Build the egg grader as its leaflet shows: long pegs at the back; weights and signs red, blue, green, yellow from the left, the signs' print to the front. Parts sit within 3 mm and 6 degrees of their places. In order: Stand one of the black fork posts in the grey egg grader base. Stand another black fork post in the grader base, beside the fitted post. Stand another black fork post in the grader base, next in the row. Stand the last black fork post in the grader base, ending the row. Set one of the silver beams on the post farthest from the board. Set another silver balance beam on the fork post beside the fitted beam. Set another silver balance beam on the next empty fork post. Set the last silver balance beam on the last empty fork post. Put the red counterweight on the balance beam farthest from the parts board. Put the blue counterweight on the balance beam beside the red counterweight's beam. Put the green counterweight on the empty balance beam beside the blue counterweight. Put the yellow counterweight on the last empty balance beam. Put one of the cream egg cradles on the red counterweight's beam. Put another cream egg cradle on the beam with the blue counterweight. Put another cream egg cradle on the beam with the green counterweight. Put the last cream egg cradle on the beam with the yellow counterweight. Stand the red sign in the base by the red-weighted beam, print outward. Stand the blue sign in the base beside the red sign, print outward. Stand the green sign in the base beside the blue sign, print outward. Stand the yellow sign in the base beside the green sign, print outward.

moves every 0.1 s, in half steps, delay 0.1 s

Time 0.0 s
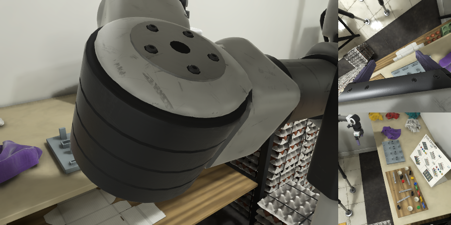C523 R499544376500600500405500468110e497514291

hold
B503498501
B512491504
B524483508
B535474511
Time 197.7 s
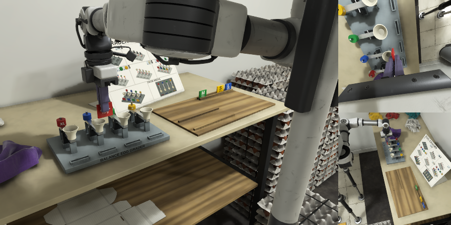C523 R453570420500600500559500419004e503506346

R451530437497502501500
R463542451
R475554467
R483558479
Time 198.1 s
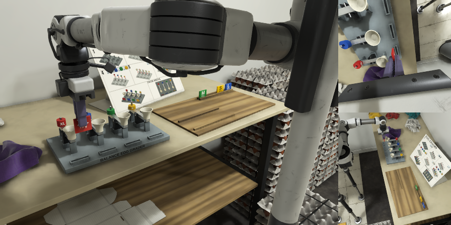C523 R443576407500600499558499419004e505510342

R491556490
R495550496
R499538497
R500524500
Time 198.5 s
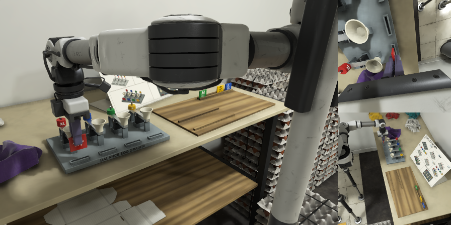C523 R440587404500600499559499419004e504516342

R500510500
hold
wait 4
R500502500
R499506502
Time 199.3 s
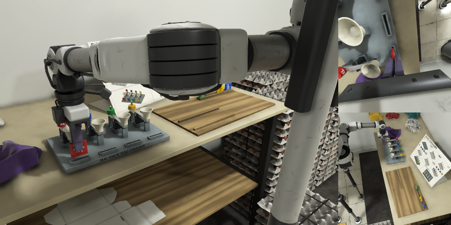C523 R440590404500600499559499419004e504517342

R499508502
R499510502
R500510500
R500510500
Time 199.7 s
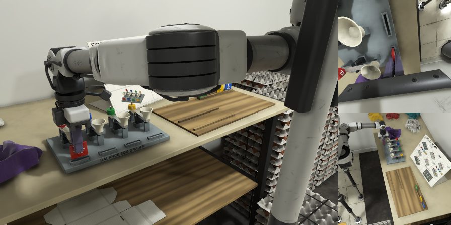C523 R440592404500600499559499419004e504518343

R500508500
R500508500
R500508500
R500510500
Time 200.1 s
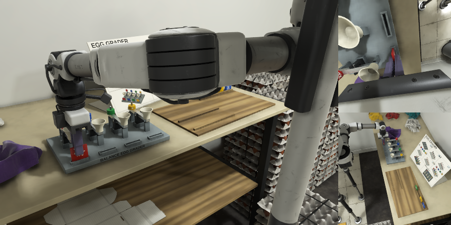C523 R440594404500600499559499419004e504519343

R500508500
hold
hold
R500500500500500500511
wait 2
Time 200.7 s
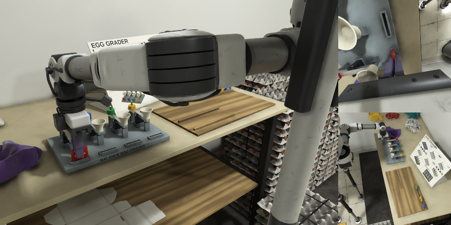C523 R440595404500600499559499419004e504520343

hold
hold
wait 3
R500478500
R500454500
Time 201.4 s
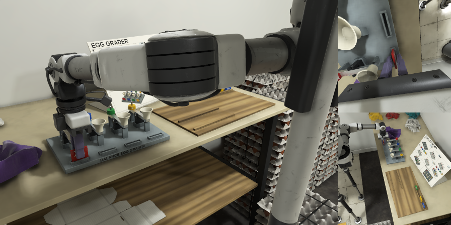C523 R440595404500600499559499419015e504520343

R506424507
R516412518500500500506
R536424547
R558452571500498500500
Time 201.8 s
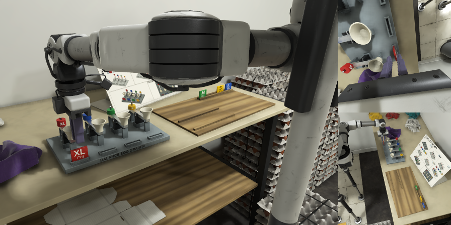C523 R441582406500600499559500419015e504513342

R574480589
R577494593
R576502595e479500532
R576504595501498498500e475502542
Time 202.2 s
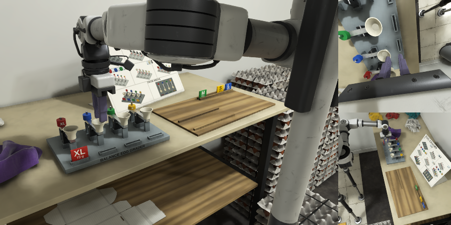C523 R455576422499600499559500420021e503508346

R575504594e473502547
R575502592
R577502593
R577504593
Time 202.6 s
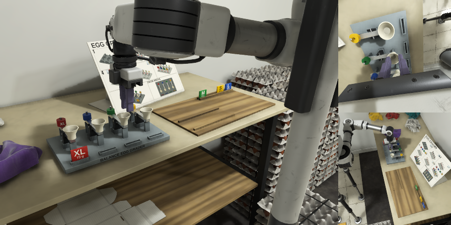C523 R470576441500600499560500420021e497508356

R575504594501498498500
R575502592
R577502593
R577502593
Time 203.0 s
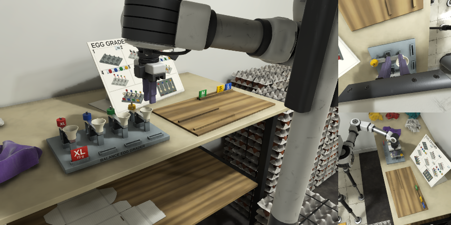C523 R485577460500600499561499421021e492507371

R575504594502498501500
R575502594
R575502592
R577502593
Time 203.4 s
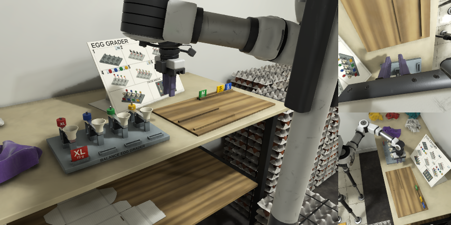C523 R501577479500600500562500421021e489507391

R576504595
R576502595500498500500
R575502594
R575502592
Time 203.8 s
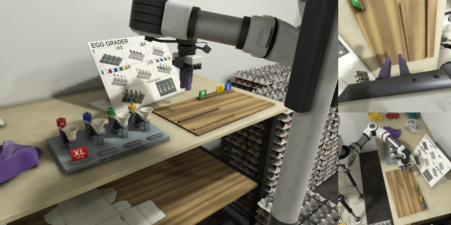C523 R516578498500600500562500422021e490507413

R575504592
R575504592
R575504594503498499500
R576502595
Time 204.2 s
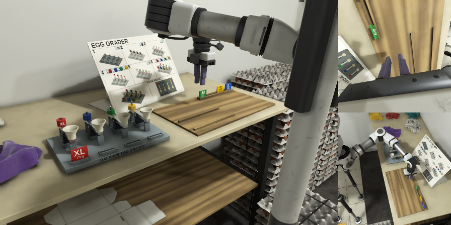C523 R532579517500600499563500422021e498509435

R577502593
R577502593
R575502594500498500500
R573502593
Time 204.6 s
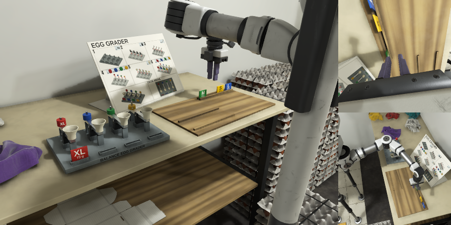C523 R547579536500600500563500423021e511511454

R570506590
R564510583
R556514571
R546520559504498502500
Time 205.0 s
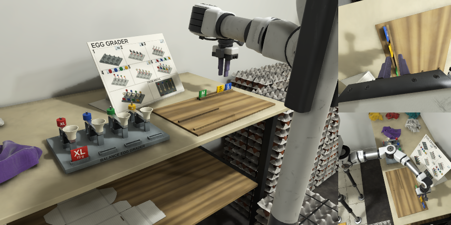C523 R562580554500600499564499423021e529515471

R532530542
R518534528502500501500
R508532512
R502522505
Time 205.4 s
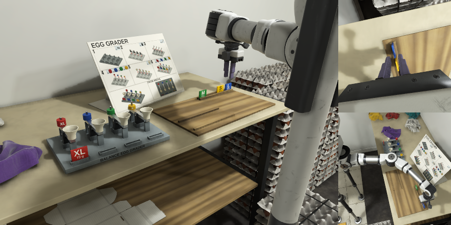C523 R569585563500600500565500424021e542519477

R499512502
hold
hold
hold
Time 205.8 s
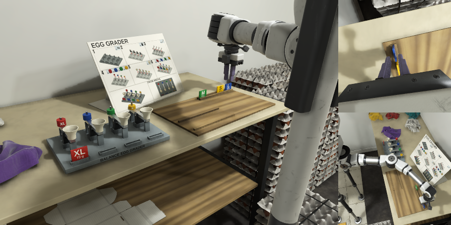C523 R570589564500600500564500424021e543521478

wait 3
R501512498500502500500
R499524497
R498534499500502500500
R500536500500502500500
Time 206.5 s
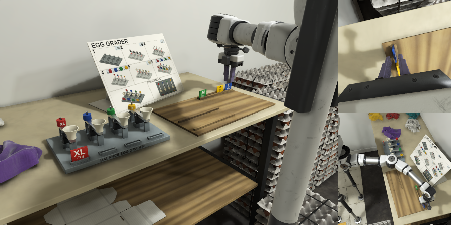C523 R570591564500600500564500423021e543522478

R502532501
R500524500
hold
R498504499
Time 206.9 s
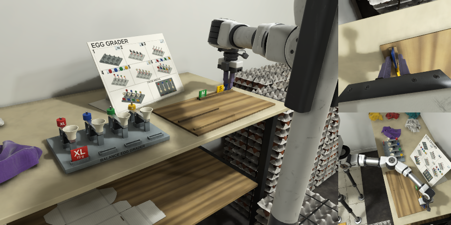C523 R570597564500600500563500422021e544525478

R500500500
R500500500500500500479
hold
hold
hold
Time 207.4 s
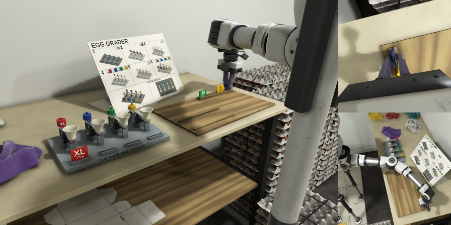C523 R569598564500600500563500422021e544525478

hold
hold
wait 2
R500480500
R499456497
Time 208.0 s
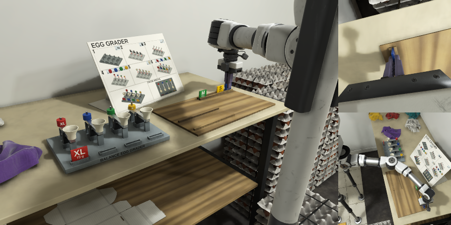C523 R569598564500600500563500422004e543525478

R491428490
R481416474
R461424450
R444446428
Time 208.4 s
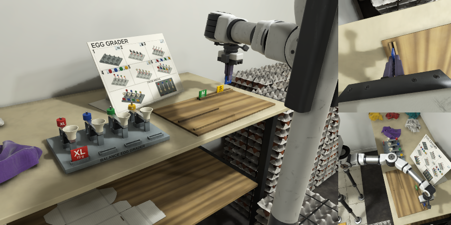C523 R568585561500600501563501422004e539518476

R434470412
R429484408498502499500
R428494405
R428496405e419492416
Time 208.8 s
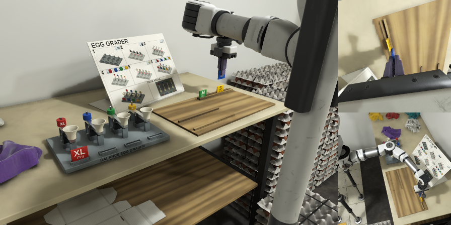C523 R555577545500600501563501422004e519511463

R430496406e427492413
R429496408e433496409
R427498407498502499500e441490406
R427498407e447492402
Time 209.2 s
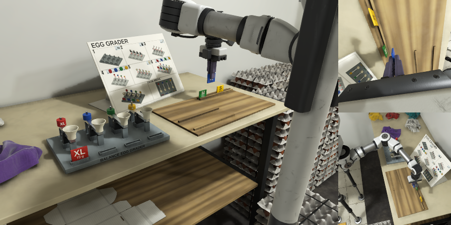C523 R541576526499600501562501422004e503509445

R430496406
R430496406
R429496408
R427496407
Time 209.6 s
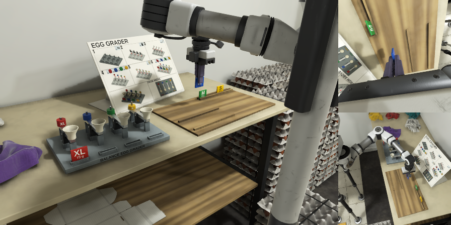C523 R527575507500600501562501421004e493507424

R429496408497502501500
R429496408
R429494408
R429494408500500500500
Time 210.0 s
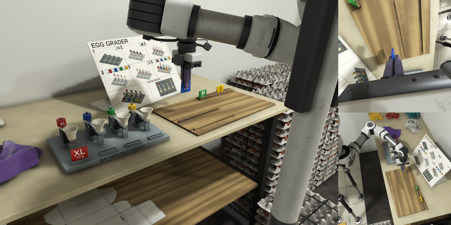C523 R512575489499600500561500421004e489506402

R429496408
R429496408
R429496408
R429496408498502499500
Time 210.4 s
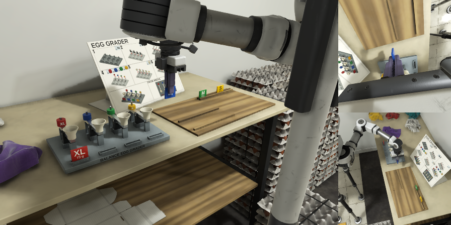C523 R498574470499600500561501421004e490505380

R429496408
R429496408
R428496410499500502500
R428496410
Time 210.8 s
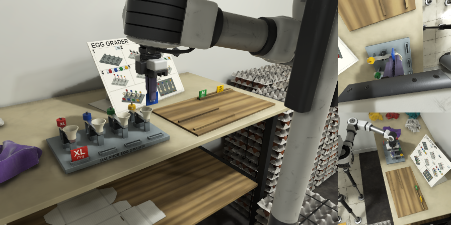C523 R483573451500600500560500420004e495505362

R429496408499502502500
R429496408
R435504415
R440514423
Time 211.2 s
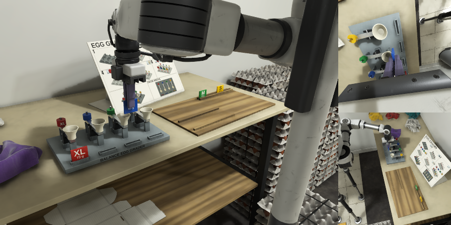C523 R469572432499600500559500419004e501506348

R451530437
R462540453
R475550467
R484556478
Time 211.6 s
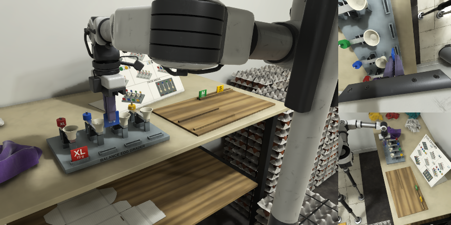C523 R459577419500600499559500419004e505510342

R490554487
R496548494
R498534499e498526499
R500524500e497522501
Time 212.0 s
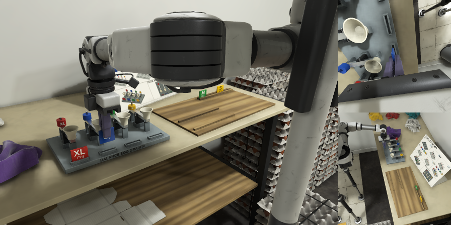C523 R456588415499600499559500419004e505515341

Re501508498
R500504500
hold
hold
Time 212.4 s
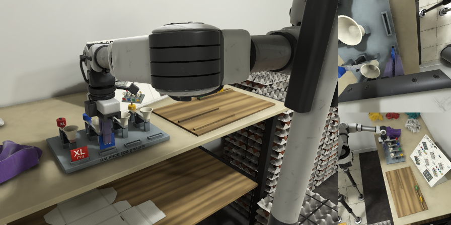C523 R456591415499600499559500419004e505518341

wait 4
R500502500
R499506502
R501508503
R502510501
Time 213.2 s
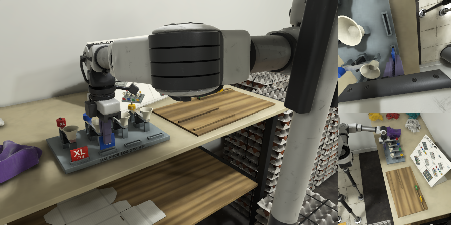C523 R456591416499600499559500419004e505518341

R500510500
R500512500
R500512500
R500512500
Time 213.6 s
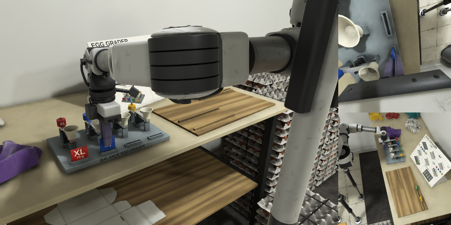C523 R456593416499600499559500419004e504519341

hold
hold
R500500500
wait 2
R500500500500500500511
hold
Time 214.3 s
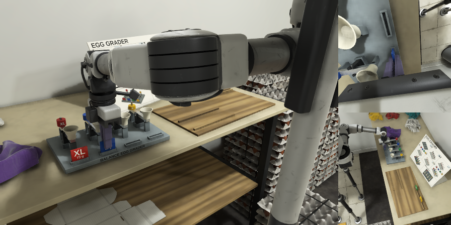C523 R456595416499600499559500419004e504519342

hold
hold
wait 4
R500482500
R500458500
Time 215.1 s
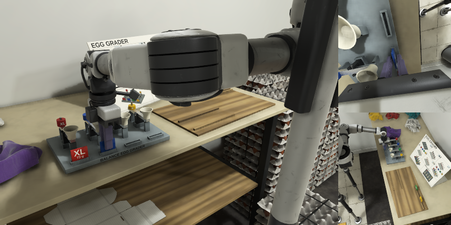C523 R456595416499600499559500419015e504519342

R501428503
R507412510500500500506
R524420535
R544442565
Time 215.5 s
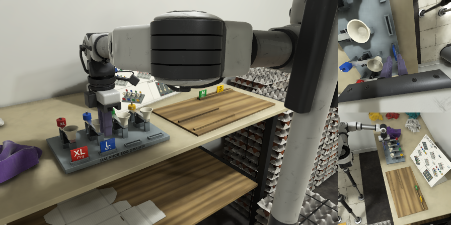C523 R457582417499600499559500419015e505513341

R558472587501500498500
R561490594
R563502595
R563504595500498500500
